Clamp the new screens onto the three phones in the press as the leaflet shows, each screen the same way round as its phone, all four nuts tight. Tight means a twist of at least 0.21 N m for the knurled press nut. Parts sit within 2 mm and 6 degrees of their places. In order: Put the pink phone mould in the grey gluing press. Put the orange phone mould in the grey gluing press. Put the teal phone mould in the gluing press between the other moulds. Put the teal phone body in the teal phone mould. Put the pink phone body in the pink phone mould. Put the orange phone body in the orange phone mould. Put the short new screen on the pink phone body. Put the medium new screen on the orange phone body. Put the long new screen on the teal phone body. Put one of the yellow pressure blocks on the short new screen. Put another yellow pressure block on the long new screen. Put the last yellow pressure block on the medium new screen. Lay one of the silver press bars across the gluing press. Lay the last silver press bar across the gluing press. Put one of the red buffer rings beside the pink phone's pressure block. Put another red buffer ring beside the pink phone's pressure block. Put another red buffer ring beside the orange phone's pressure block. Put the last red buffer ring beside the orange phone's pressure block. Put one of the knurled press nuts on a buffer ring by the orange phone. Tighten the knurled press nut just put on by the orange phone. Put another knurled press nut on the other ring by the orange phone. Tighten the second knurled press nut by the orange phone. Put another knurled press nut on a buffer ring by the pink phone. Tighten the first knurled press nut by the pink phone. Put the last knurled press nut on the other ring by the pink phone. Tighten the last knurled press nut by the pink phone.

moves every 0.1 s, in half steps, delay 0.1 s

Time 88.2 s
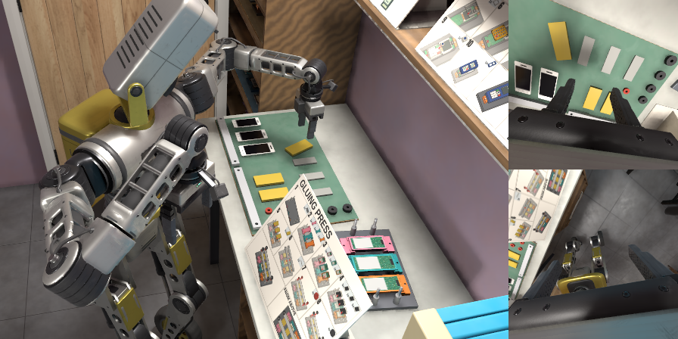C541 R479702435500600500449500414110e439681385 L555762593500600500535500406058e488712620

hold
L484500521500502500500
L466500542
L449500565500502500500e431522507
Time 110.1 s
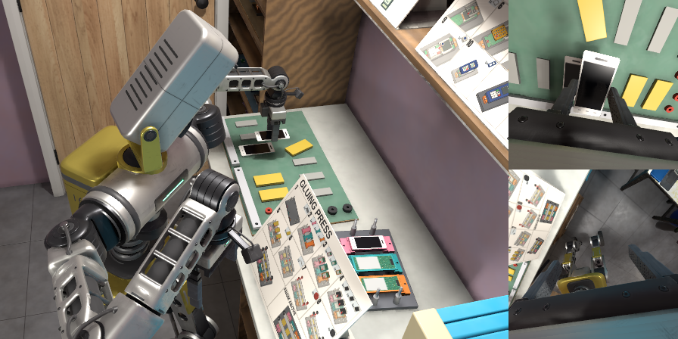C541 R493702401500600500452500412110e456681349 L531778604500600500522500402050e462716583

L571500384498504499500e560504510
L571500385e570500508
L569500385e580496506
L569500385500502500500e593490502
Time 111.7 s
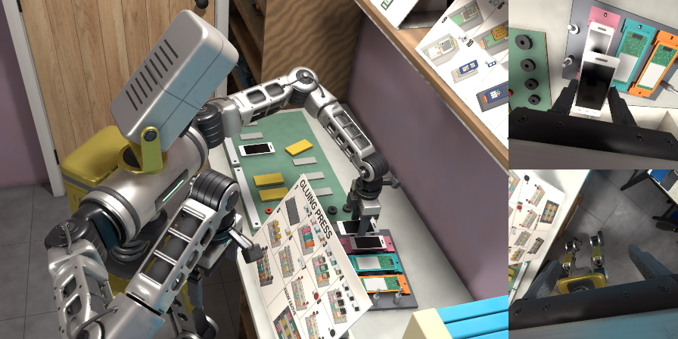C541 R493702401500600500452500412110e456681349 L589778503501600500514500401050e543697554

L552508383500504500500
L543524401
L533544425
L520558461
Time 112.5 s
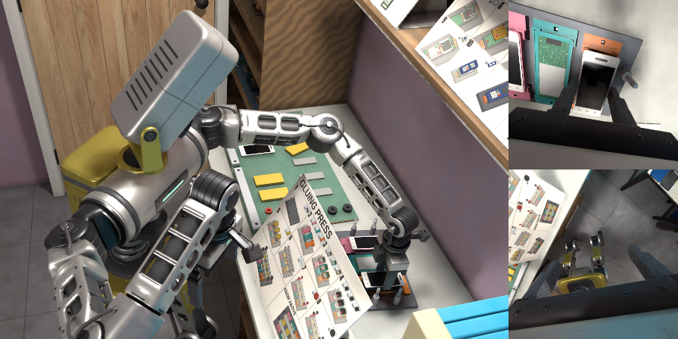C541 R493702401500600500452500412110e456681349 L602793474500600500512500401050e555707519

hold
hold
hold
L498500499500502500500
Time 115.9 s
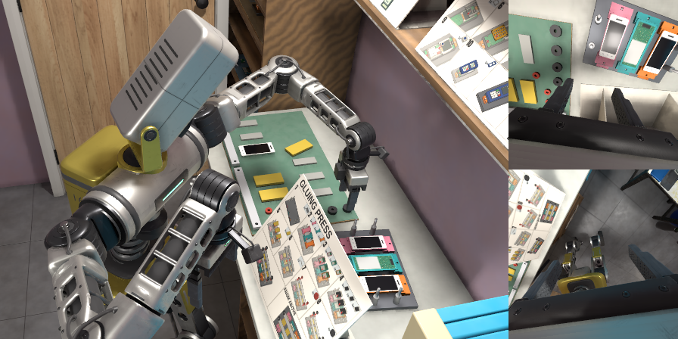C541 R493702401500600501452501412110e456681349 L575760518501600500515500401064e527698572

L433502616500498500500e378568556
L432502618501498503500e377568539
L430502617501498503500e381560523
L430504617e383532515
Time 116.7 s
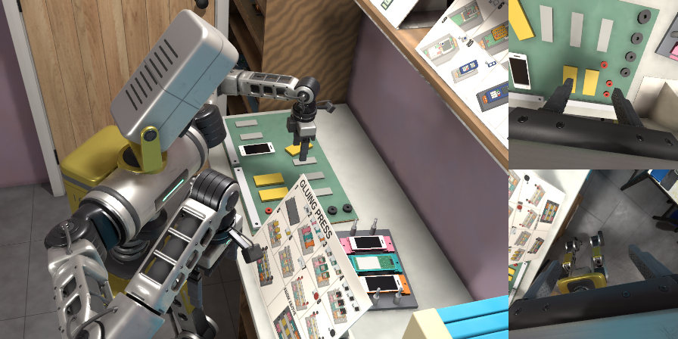C541 R493702401500600500452501412110e456681349 L546760568501600500519499402064e476715586

L433504616502496501500e428480488
L432516614e440494486
L436528611e452506485
L440550602500498500500e464512487
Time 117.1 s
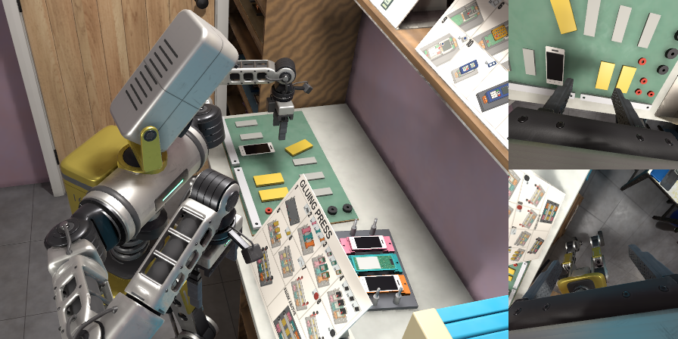C541 R493702401500600500452501412110e456681349 L531762593500600500521500402064e460711584

L446572589502496501500e479518489
L460586567e493528492
L476592544500498500500e504518497
L488586523500498500500e513494506
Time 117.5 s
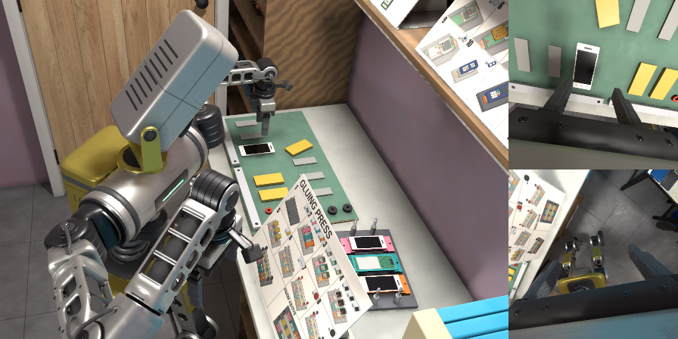C541 R493702401500600500452501412110e456681349 L520775612500600500523500403064e455715581

L495572511e516486508
L497554505503498499500e514486507
L499540502e514488507
L500522500e509492504
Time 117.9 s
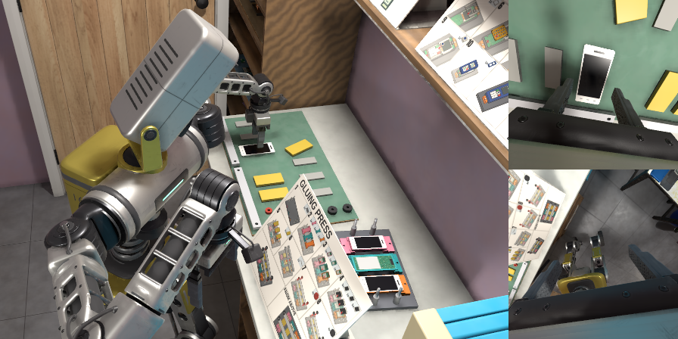C541 R493702401500600500452501412110e456681349 L518791615500600500524500403064e458714583

Le504496502
hold
hold
L500514500e507494504
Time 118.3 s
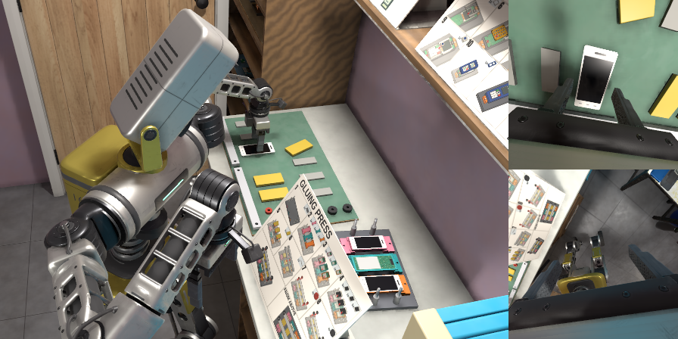C541 R493702401500600500452501412110e456681349 L518794615500600500524500403064e459712583

L498528499e514488507
L500528500500498500500
L500520500
L500510500
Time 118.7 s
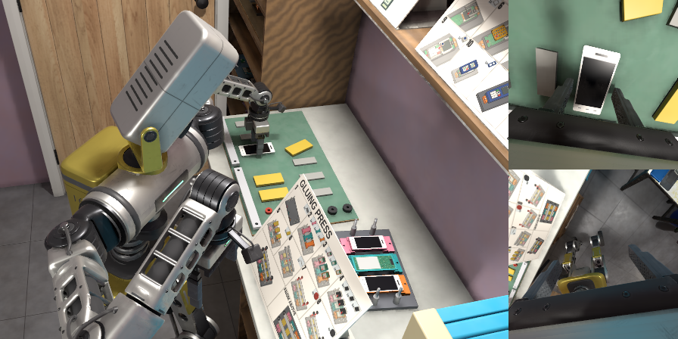C541 R493702401500600500452500412110e456681349 L518799615500600500525500403064e461711584

L500504500
hold
L500500500500500500486
hold
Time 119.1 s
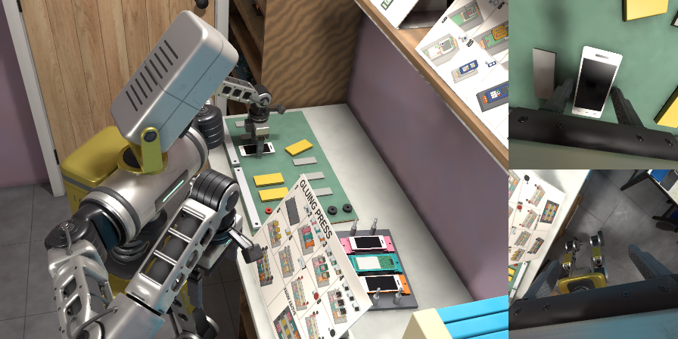C541 R493702401500600500452500412110e456681349 L518800615500600500525500403064e462712584

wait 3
L500500500500500500496
hold
hold
L500480500
L501456498
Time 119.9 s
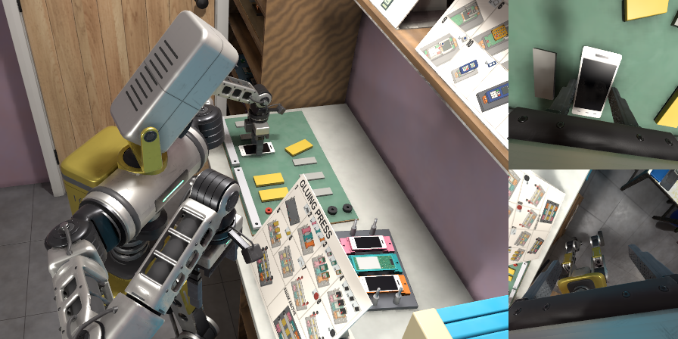C541 R493702401500600500452500412110e456681349 L518800615500600500525500403053e462712584

L507434490500502500500
L519422476e491468500
L539426448499502502500e497470501
L559442422500504500500e517476506
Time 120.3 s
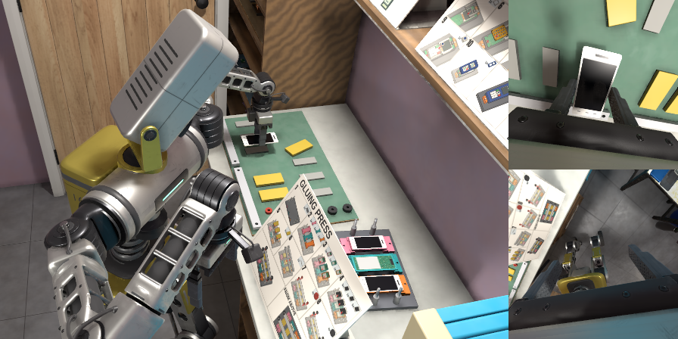C541 R493702401500600500452500412110e456681349 L521785611500600500524500403053e459705584

L572464404e533486510
L579478401498504499500e552492512
L578490398497504501500e565500512
L579494396e575504511
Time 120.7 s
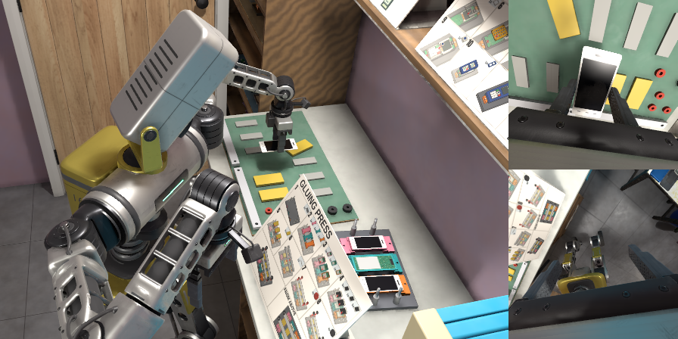C541 R493702401500600500452500412110e456681349 L536778591500600500521500402053e466702586

L579498396500502500500e581506507
L577500395500504500500e589508502
L575500394498504499500
L573500394499504497500
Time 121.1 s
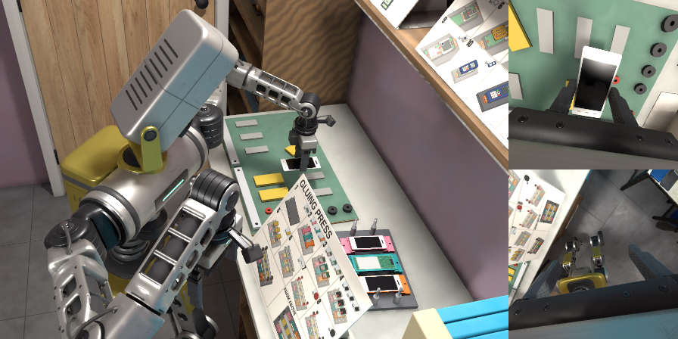C541 R493702401500600500452500412110e456681349 L553777569500600500519500402053e484703587

L571500393500504500500
L570500392500504500500
L570500392
L568500391498502499500
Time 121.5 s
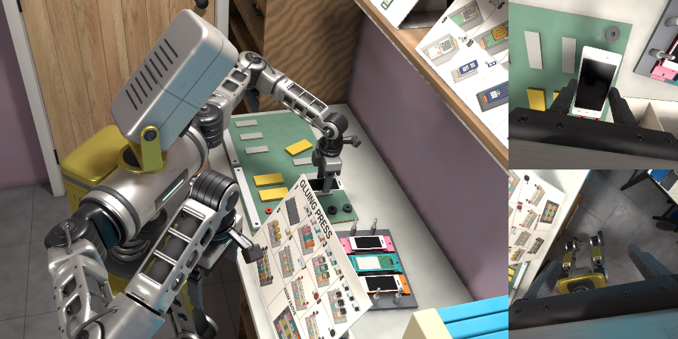C541 R493702401500600500452500412110e456681349 L569777545500600500516500401053e507702583

L567498388500504500500
L565500387501504498500
L564500389501504498500
L564502389e583496414
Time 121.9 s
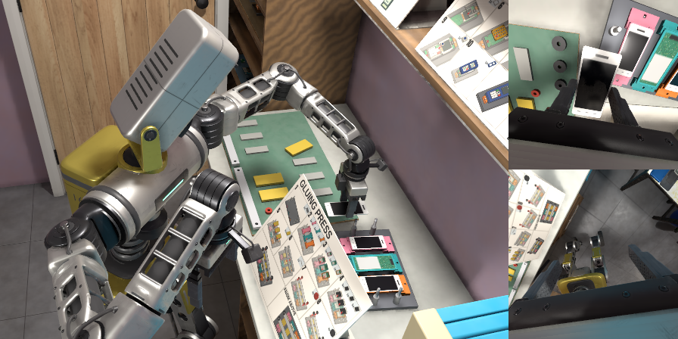C541 R493702401500600500452500412110e456681349 L583778521500600500514500401053e529702570

L563506388498504499500e577498404
L563510393e565502401
L551526411499504497500
L538544434
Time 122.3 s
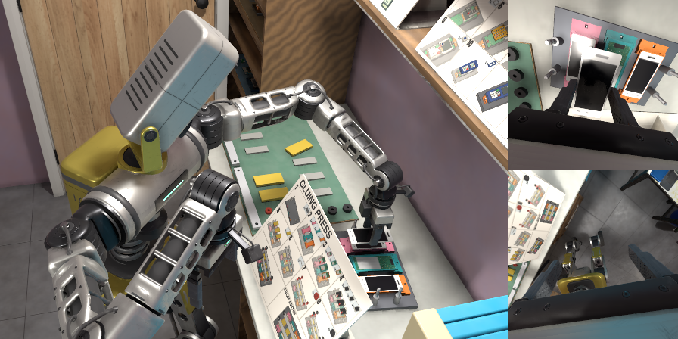C541 R493702400500600500452500412110e456681349 L596779498500600500512500401053e546702549

L520558465
L507562490500500500500
L501554503
L499538502
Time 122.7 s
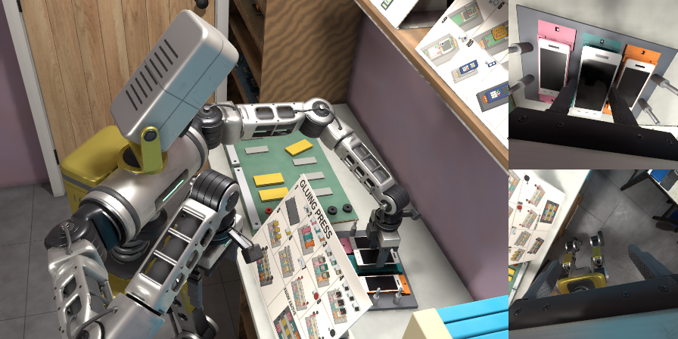C541 R493702401500600500452500412110e456681349 L600792491500600500511500401053e551708537

L499520502
hold
hold
hold
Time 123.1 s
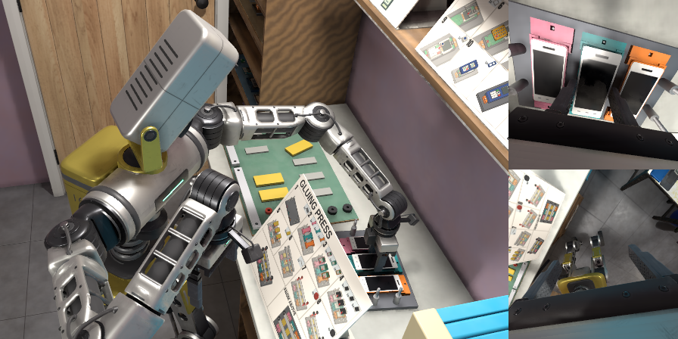C541 R493702401500600500452500412110e456681349 L600795492500600500511500401053e551711536

L500500500498500499500
L500502500
L500504500
L500504500
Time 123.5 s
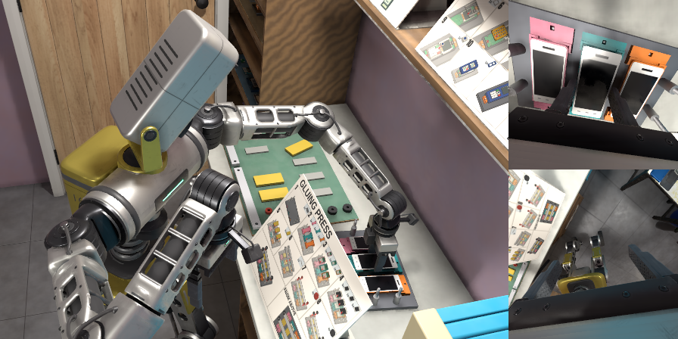C541 R493702401500600500452500412110e456681349 L600796492501600499511499401053e551711536

L500506500
hold
L500502500
hold
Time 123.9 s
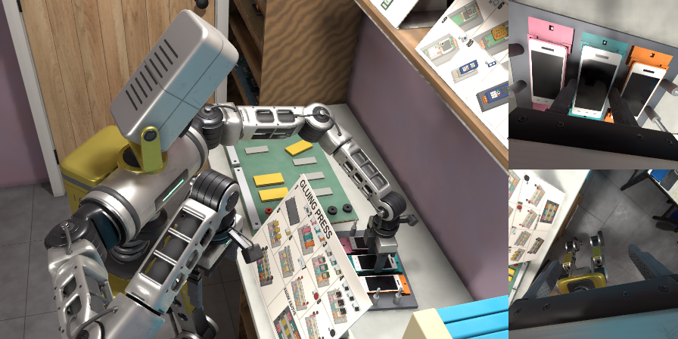C541 R493702401500600500452501412110e456681349 L600797492501600499511499401053e551711536

hold
L500502500499502502510
L500502500499502502506
L500502500500500500500
L500500500
hold
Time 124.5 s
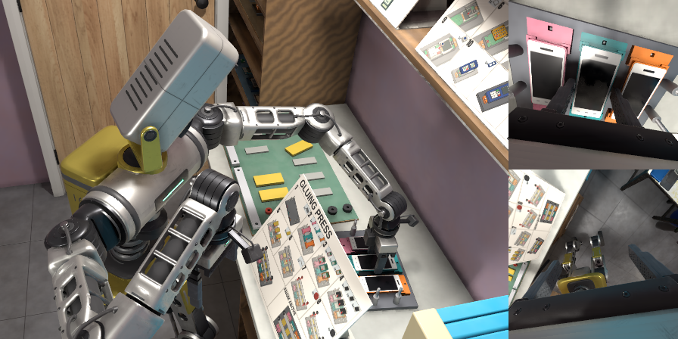C541 R493702401500600500452500412110e456681349 L600797492500600499510499401059e551711536

hold
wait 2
L499498502502500501492
hold
hold
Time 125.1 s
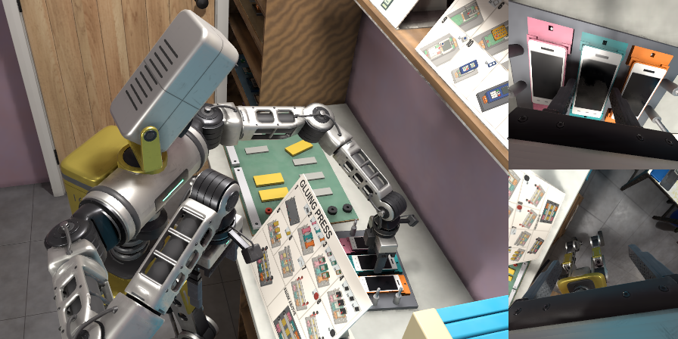C541 R493702401500600500452500412110e456681349 L600797492500600500510500401053e551711536

L501500498
L503500499
hold
L500500500500498500506
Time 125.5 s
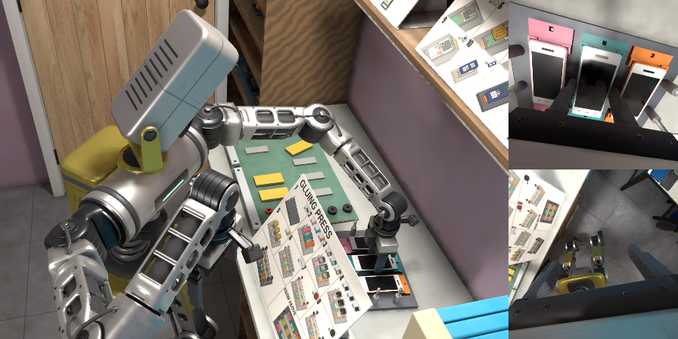C541 R493702401500600500452501412110e456681349 L600797492500600500510500401053e551711535

hold
hold
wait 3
L500478500
L500454500
